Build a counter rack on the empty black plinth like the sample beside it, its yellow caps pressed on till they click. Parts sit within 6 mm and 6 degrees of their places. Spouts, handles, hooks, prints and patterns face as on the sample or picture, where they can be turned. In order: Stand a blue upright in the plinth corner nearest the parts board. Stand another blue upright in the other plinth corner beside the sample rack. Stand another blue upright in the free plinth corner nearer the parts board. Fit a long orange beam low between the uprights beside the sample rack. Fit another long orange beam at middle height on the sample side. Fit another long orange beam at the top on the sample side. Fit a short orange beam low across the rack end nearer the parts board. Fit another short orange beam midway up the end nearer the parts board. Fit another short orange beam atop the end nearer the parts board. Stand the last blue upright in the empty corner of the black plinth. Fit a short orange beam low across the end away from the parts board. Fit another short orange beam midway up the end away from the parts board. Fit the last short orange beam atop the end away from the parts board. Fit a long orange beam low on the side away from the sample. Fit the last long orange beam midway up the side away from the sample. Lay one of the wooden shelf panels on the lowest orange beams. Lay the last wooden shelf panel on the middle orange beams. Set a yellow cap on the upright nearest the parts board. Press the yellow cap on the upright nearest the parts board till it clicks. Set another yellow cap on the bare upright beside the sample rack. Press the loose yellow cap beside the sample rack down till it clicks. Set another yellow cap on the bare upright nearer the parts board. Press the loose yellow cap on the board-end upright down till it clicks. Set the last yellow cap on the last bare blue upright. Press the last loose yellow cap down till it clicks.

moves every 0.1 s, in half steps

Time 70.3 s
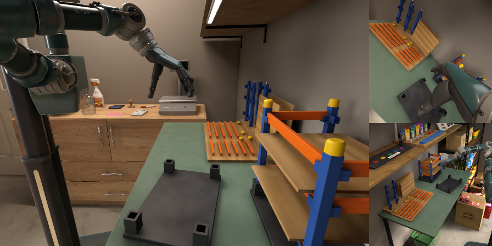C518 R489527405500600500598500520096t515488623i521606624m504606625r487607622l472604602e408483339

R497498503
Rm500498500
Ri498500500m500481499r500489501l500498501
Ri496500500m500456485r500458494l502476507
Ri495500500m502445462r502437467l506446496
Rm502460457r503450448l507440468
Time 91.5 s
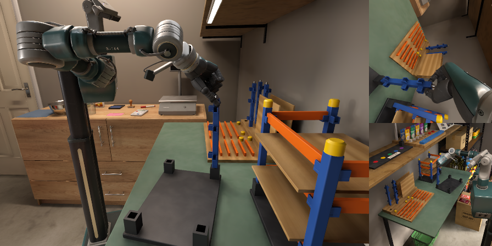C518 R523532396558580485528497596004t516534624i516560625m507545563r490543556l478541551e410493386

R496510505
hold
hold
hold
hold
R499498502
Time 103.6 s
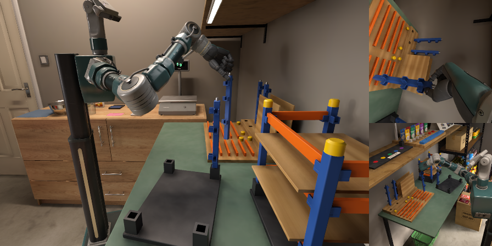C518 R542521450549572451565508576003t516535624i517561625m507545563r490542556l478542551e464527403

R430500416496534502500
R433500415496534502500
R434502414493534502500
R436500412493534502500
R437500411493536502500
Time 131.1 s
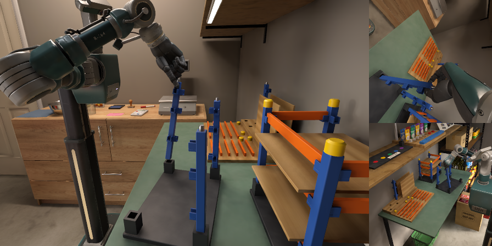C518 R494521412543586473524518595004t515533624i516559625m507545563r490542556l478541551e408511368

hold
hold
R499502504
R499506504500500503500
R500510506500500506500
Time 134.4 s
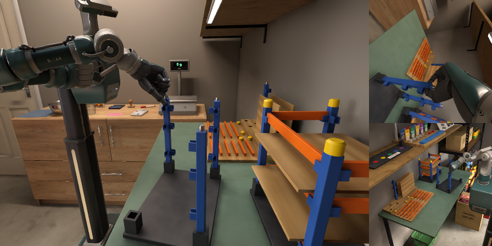C518 R484534406559579484526500597004t515533624i516559625m507545563r490542556l478541551e375509371

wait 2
R497500503
hold
Rt504526489i505475489r500501499
Rt501509497i501491497r500501500
Rt500499500i500501500r500499500
Rt500499500i500501500r500499500
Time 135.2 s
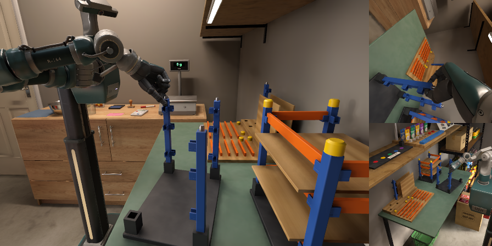C518 R484534406559579484526500597006t514531624i515560626m507545563r490542556l478541551e375509371

Rt500499500i500501500
Rt501498500i500502500
Rt501495500i500505500m500500502r500500502l500499501
Rt501494500i500506500m500501504r500499504l500499504
Rt500497500m500499505l500499503
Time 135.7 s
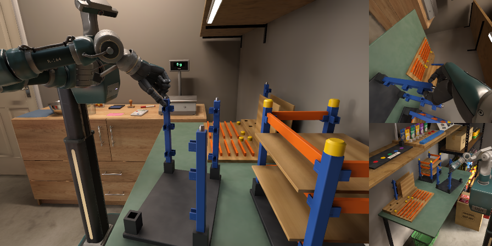C518 R484534406559579484526500597016t515525624i516567626m507546566r490541559l478540554e375509371

Rm500498507r500499506l501499506
Rl501499504
R499490504m500500505r500500504l501499504
R499478504r500500502
R499462502r500500502l500500501
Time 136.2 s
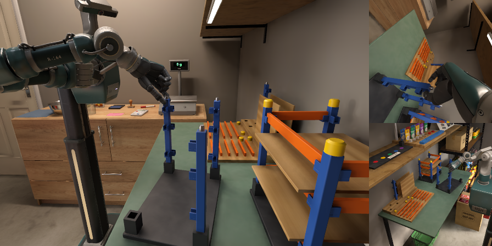C518 R484531406559579484526500597016t515525624i516568626m507544573r490540565l479539559e376509370

R499452502
R499458504
R499470504
hold
hold
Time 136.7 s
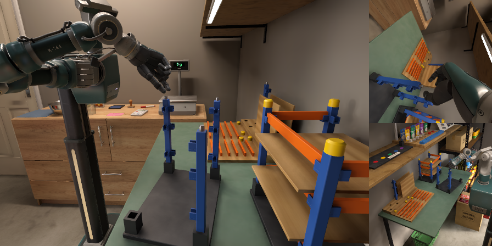C518 R484523406559579484526500597016t515525624i516568626m507544574r490540566l479539560e379509370

hold
hold
hold
R500498503
hold
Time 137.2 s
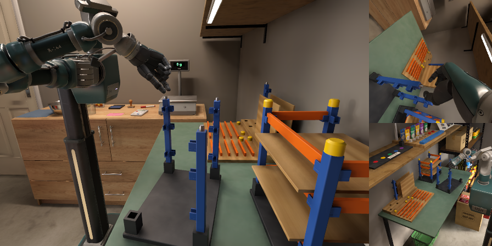C518 R484523406559579484526500597016t515525624i516568626m507544574r490540566l479539560e379509370

hold
hold
hold
hold
hold
Rt500499500i500502500m499499501
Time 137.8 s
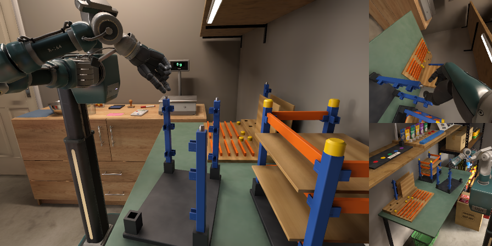C518 R484523406559579484526500597016t515525624i516568626m507544574r490540566l479539560e379509370

Rt500492502i500511502m499500512
Rt500478502i502523502m498511533
Rt500469499i505529499m498542546
Rt500472497i505525496m500554537
Ri506515497m502546517
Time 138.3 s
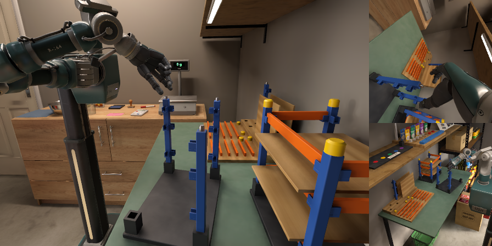C518 R484523406559579484526500597079t515495625i520599626m504580623r490540566l479539560e379509370

Rm502527502
hold
hold
hold
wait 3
R505496512500502500500t500509501i500495500m500494500
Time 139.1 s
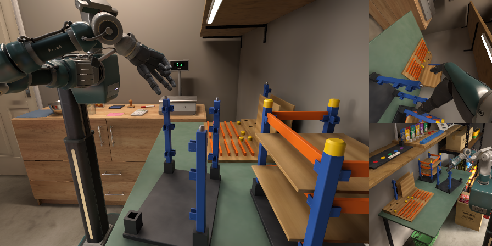C518 R484523406559579484526500597096t515488623i523604625m506606625r490540566l479539560e379509370

R515494526500506503500t500515501i500490500m500489500
R532492546499514507500t500515501i500490500m500488500
R546490563501520511500t500512500i500494499m500488500
R557488581502524513500t500512500i501493499m500488500
R563488592503528515500t500513500i500490500m500488500
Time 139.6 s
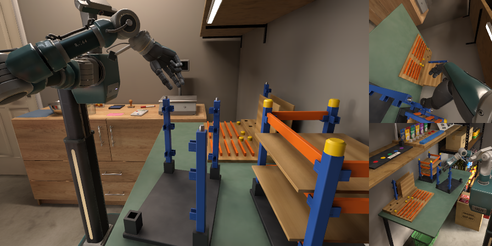C518 R493522418551583478538502592066t515508624i523590626m506589625r490540566l479539560e399511368

R565492599503532515500t500512500i500489500m500488500
R565496602504534514500t500510500i500488500m500488500
R561502603504534514500t500509500i500488500m500488500
R557510602502534513500t500509500i500488500m500488500e625470561
R555516601502534513500t500510500i500487500m500488500
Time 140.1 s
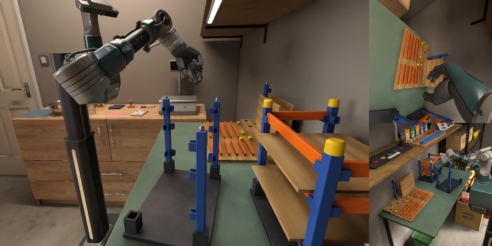C518 R508522441532589469561506579034t515523625i524573626m506571625r490540566l479539560e440511379

R557518600502534510500t501502499i500497499m500499499
R559522599504534511500t501514496i499492498m500494498r500500498l500500498
R562524596504536511500t500503500i500496500m500497500r499500500l501500500
R562528593503536508500t500501501i500497501m500497501l500500501
R562532591505536507500t500497501i500501500r500500501l500500501
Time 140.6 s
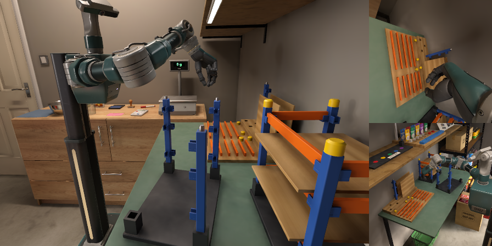C518 R525528468509593463583513554013t515534624i523561625m506561625r490540566l479539559e466506403

R564540585506536505500t501514495i499493497m500493497r500501498l500500499
R564548579509534505500t500500501i500499500m500499500r501500500l501500500
R563560571513532503500t501507498i500496499m500497498r500500499l501500499e537518580
R561568564516528500500t502514494i499493498m500493497r500500497l500500498
R559574557517526499500t500495501i501502501m500502501r500500501l500500501
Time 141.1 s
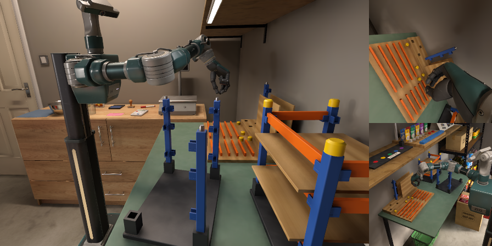C518 R542542487495595471595514528000t516544621i523556623m506556623r490540564l479539558e478510426

R558580553518526497500i501505502
R556584549518524494500t499488504r500500502
R551588545518522492500
R548588542518522492500
R547586538518522492500
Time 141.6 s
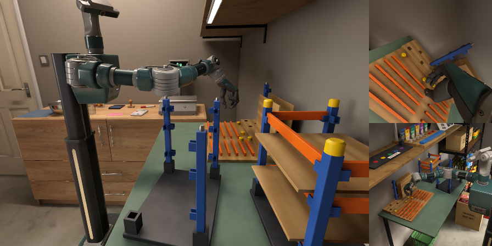C518 R556564500494599487599507508013t515533625i524561625m506560625r490540566l479539560e481522440

R544584535516518490500e499542547
R539582531514516491500
R532576525509514492500
R521568518508510494500
R512548510
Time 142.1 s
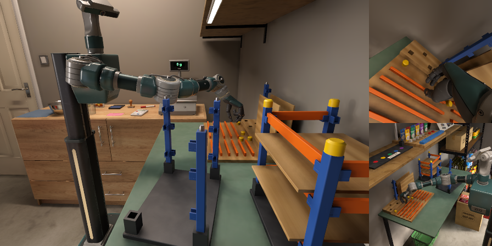C518 R566584508499600497600501494013t515533625i524561625m506560625r490540566l479539560e480532453

R505530504503502497500
R500512500
hold
hold
hold
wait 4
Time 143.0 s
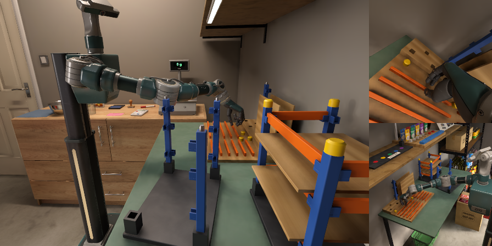C518 R566588508500600498600500494013t515533625i524561625m506560625r490540566l479539560e480534454

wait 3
R496504499
R494512498
R494522498501500498500
R496526499
R497522500
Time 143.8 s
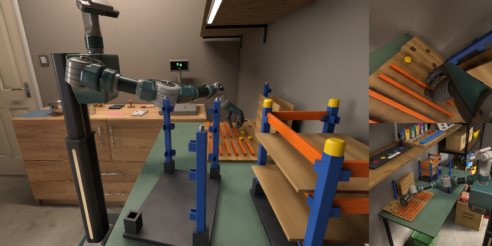C518 R566592507501600499600499493013t515533625i524561625m506560625r490540566l479539560e479537453

R497514503
R497506503500500500500
hold
hold
Rt500504500i500497500m500498500
Rt500506500i500495500m500496500
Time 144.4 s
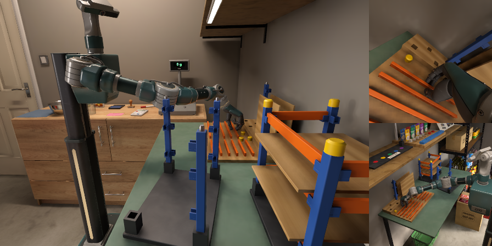C518 R566594508501600499600499493012t515533625i524560625m506560625r490540566l479539560e479538454

Rt500506500i500495500m500496500
Rt500506500i500495500m500496500
Rt500502499i500499500m501500500
Rt500510496i499496498m500497498r500500499l500500499
Rt501517493i498492496m499494496r500500497l500500497
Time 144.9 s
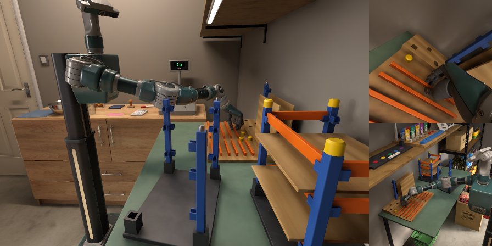C518 R566594508501600499600499493005t515537625i524557626m507557625r490540566l479539560e479537454

Rt502521492i498490496m499491496l501500497
Rr500500497
Rr500500497l501501497
hold
Ri497490496r500500497l500500498
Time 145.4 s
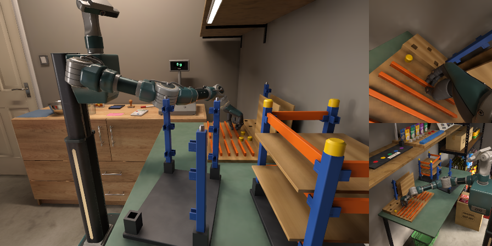C518 R566594508501600499600499493003t515539624i524556625m506557625r490540561l479540555e479538454

Rr500500497l500500498
hold
R497490500r500501498l500501498
R497478500
R497458500
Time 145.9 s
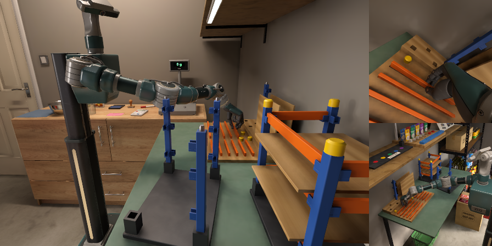C518 R566592507501600499600499493003t515539624i523556625m506557625r491541557l479541552e479537453

R495444496500502500500r499501499l500501499e508470491
R491448479499504504500e507468480
R487462460501508508500
R483482440501512511500r500501499
R481492430501514511500
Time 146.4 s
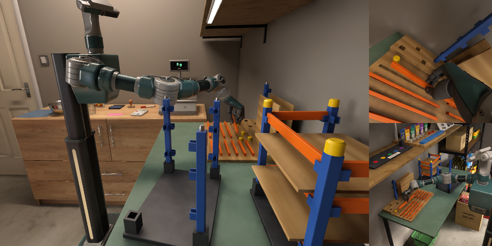C518 R563582498495600499599505487003t515539624i523556625m506557625r490542556l478542551e480531445

R480498435501514511500
R483498443502514513500
R486496448502512513500
R486496448502512513500
R490496460502510510500
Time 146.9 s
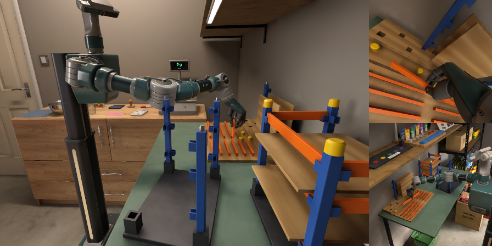C518 R559582483484599503596516475003t515539624i523556625m506557625r490542556l478542551e478532435

R493496475502506507500
R495498490
hold
hold
B499501500
B492506501
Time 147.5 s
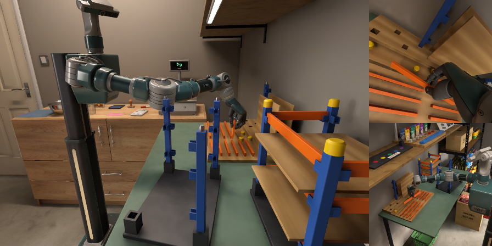C518 R559582481482598504595518474003t515539624i523556625m506557625r490542556l478542551e478532433

B481515501
B472522501
B470524501
B477518502
hold
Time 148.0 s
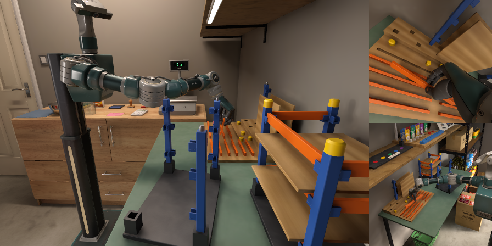C518 R546581493483598503595517475003t515539624i523556625m506557625r490542556l478542551e467532444

R507506492
Rt502518493m499491495r500501500
hold
hold
hold
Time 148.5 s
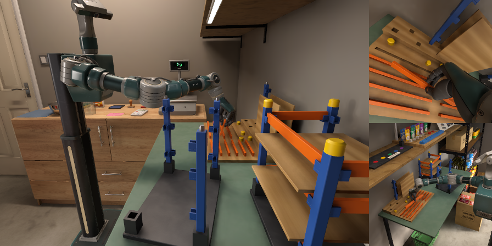C518 R548582491482598504595518475003t515539624i523556625m505556624r490543556l478542551e467532443

hold
hold
hold
hold
R492494493
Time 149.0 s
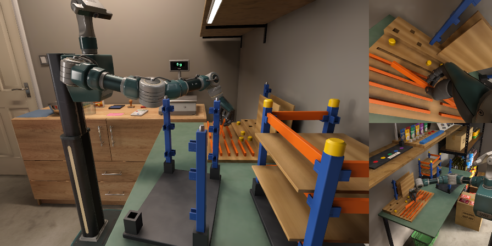C518 R548582492482598504595518475003t515539624i523556625m505556624r490543556l478542551e467532444

R486486480498502499500
R476478461499504502500
R466468444499504502500
R458460429499504502500
R450456420499504502500
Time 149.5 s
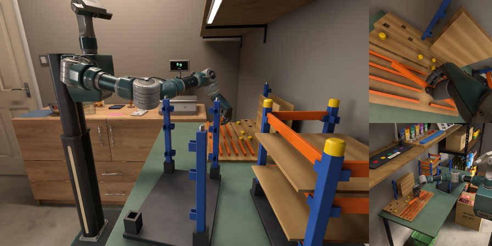C518 R541576480482598503594518472003t515539624i523556625m505556624r490543556l478542551e463531431

R447454417499504502500e463480418
R449452416497504503500
R449452416499504504500
R449454416499504504500
R449452416499504502500
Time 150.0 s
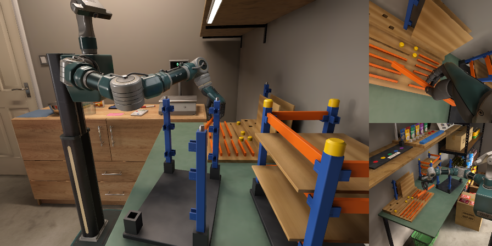C518 R529565460481598503593519469003t515539624i523556625m505556624r490543556l478542551e452526411

R449452416499504502500
R449452416500504503500
R449454416500504503500
R450456414499504502500e437474445
R450458411500502500500
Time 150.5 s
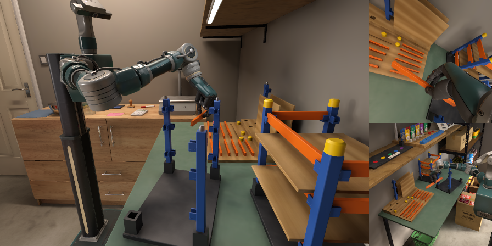C518 R516553438480598504591520465003t515539624i523556625m505556624r490543556l478542551e437521395

R451460410
R452462408501500498500
R457470407
R459478404501498498500
R469496402
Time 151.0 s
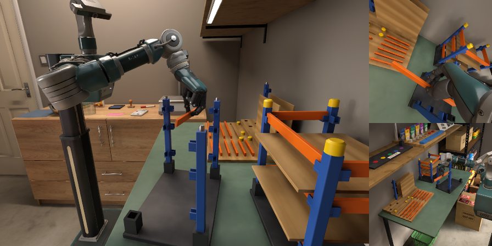C518 R503544411481598506592520465003t515539624i523556625m505556624r490543556l478542551e418518384

R479514399501496498500
R490534401501494498500
R499546404498494499500
R506556410498494499500
R511560417498494499500e484504497
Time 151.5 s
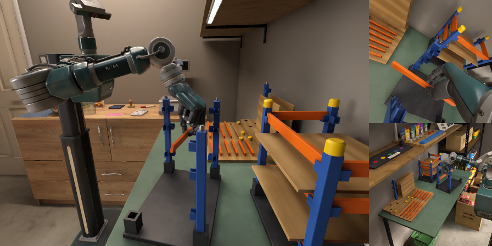C518 R501553385482598505593519470003t515539624i523556625m505556624r490543556l478542551e407519381

R514560422498494499500
R519554429498494499500
R524548442
R528536455500498497500
R524524476
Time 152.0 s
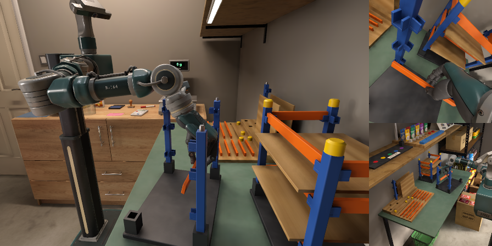C518 R507567367482598505595519474003t515539624i523556625m505556624r490543556l478542551e411521382

R518510489
R507502498t501518493m500492497
R502498501
hold
hold
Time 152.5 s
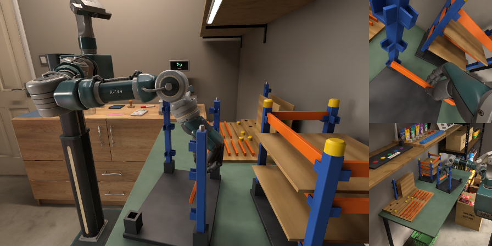C518 R510569365483598505595518474003t515539624i523556625m506556625r490543556l478542551e414522383

hold
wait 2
R500496503498498499500
R506498502497498497500
R514502499497498495500
R520506499
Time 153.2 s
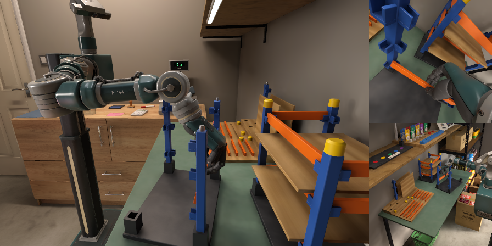C518 R512570365485599503596515475003t515539624i523556625m506556625r490543556l478542551e414523383

R515508497
R510508501
R508506499
R508504499498500499500
R504504501496500489500m500491495
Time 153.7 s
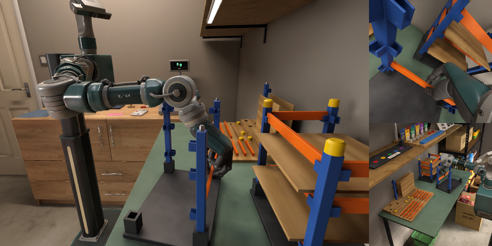C518 R516572364486599502596514475003t515539624i523556625m506556625r490543556l478542551e418524385

R493508505494500479500
R486510504493500475500
R488510505494500479500
R493504505498500487500
R496500505500500494500
